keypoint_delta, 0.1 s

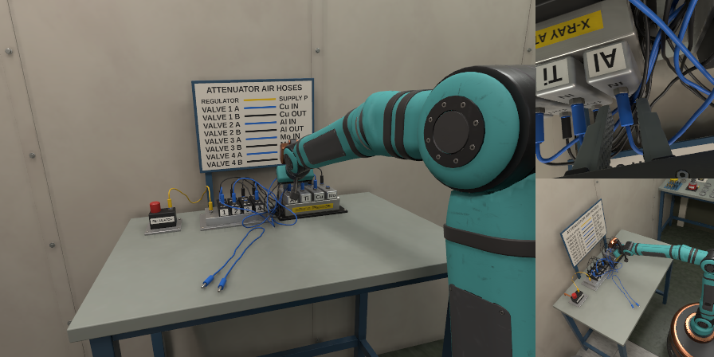R 65 271 1008, -11 58 80, -99 1 -14, 24. Camera 380, -1 24 97, 100 4 0

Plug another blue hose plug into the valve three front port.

R500498496501501500501501500
